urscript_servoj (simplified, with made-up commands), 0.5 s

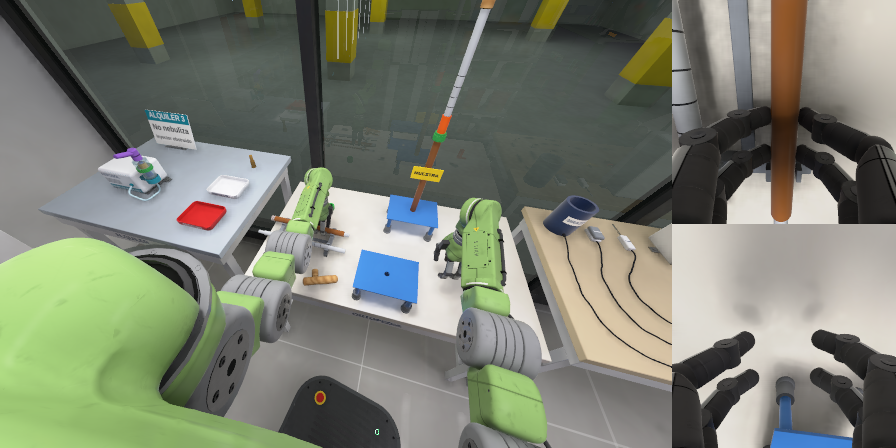R joints -7 20 55 24 137 123 -57, 615 -132 796, 0 0 -100, -93 -36 0, 46, tips 19 -31 147, 18 31 147, -18 31 147, -18 -31 147. L joints 15 38 19 37 38 -115 -148, 634 344 738, 0 0 -100, 99 15 0, 18, tips 18 17 146, 18 -17 147, -18 -17 147, -18 17 147. Torso joints 615. Base. Camera 106 34 1460, 60 28 -75, 42 -91 0
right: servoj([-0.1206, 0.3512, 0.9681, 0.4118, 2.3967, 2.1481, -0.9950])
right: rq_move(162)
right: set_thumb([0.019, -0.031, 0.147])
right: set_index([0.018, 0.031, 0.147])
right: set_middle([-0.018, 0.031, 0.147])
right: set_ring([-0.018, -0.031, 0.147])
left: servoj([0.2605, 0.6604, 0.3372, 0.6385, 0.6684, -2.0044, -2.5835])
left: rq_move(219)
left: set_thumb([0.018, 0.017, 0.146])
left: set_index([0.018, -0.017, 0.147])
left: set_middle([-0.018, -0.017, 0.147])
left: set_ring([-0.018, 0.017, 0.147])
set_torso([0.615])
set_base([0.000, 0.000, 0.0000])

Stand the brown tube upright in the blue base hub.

right: servoj([-0.1206, 0.3496, 0.9696, 0.4124, 2.3964, 2.1486, -0.9954])
right: set_index([0.018, 0.030, 0.146])
right: set_middle([-0.018, 0.031, 0.146])
right: set_ring([-0.018, -0.031, 0.146])
left: servoj([0.2612, 0.6087, 0.4974, 0.6461, 0.7949, -2.1903, -2.4215])
left: rq_move(253)
left: set_thumb([0.018, -0.008, 0.133])
left: set_index([0.018, 0.017, 0.127])
left: set_middle([-0.018, 0.017, 0.128])
left: set_ring([-0.018, -0.018, 0.127])
set_base([0.000, 0.000, 0.0002])
